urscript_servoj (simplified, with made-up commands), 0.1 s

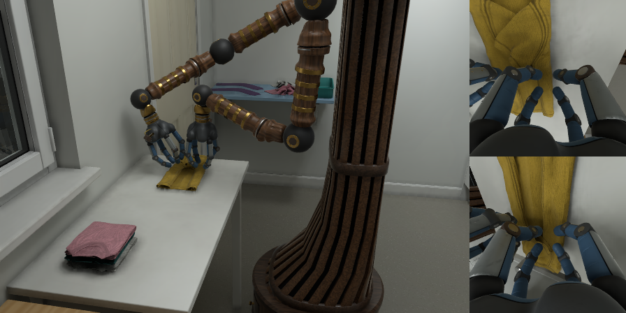R joints -2 60 -88 44 86 -88 91, 626 81 855, -44 0 -90, 63 -71 -31, 38, tips 0 -29 179, 30 1 180, 0 29 180, -29 0 179. L joints -9 -1 -12 111 -1 -107 64, 505 86 855, 5 0 -100, -72 -70 -3, 38, tips 0 29 179, 29 0 179, 0 -29 179, -29 0 179. Torso joints 509. Base. Camera 82 1592 1521, 17 -91 -38, -98 -18 -1
right: servoj([-0.0312, 1.0488, -1.5314, 0.7712, 1.5068, -1.5355, 1.5889])
right: rq_move(205)
right: set_thumb([0.000, -0.029, 0.179])
right: set_index([0.030, 0.001, 0.180])
right: set_middle([0.000, 0.029, 0.180])
right: set_ring([-0.029, 0.000, 0.179])
left: servoj([-0.1548, -0.0217, -0.2026, 1.9361, -0.0195, -1.8631, 1.1239])
left: rq_move(205)
left: set_thumb([0.000, 0.029, 0.179])
left: set_index([0.029, 0.000, 0.179])
left: set_middle([0.000, -0.029, 0.179])
left: set_ring([-0.029, 0.000, 0.179])
set_torso([0.509])
set_base([0.000, 0.000, 0.0000])

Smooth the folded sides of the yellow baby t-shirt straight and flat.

right: servoj([-0.0877, 1.0532, -1.5180, 0.7039, 1.5197, -1.5235, 1.5712])
right: rq_move(206)
right: set_index([0.029, 0.001, 0.179])
right: set_middle([0.000, 0.029, 0.179])
right: set_ring([-0.030, 0.000, 0.180])
left: servoj([-0.1249, -0.0069, -0.1729, 1.9145, 0.0076, -1.9413, 1.0743])
left: rq_move(206)
left: set_index([0.028, 0.000, 0.179])
left: set_middle([0.000, -0.028, 0.179])
set_base([0.000, 0.000, -0.0002])
